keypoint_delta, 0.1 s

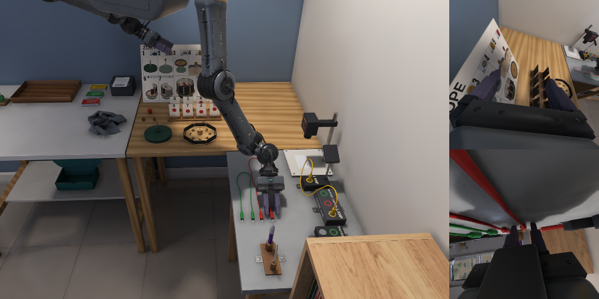R 184 878 769, 6 60 -80, 100 0 7, 27. L -262 604 1572, 85 52 -3, 3 -10 -99, 94. Base. Camera 897, 1 62 79, 100 -2 0

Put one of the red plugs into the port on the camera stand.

R499501500527500501473500497 L500500500 B500500500
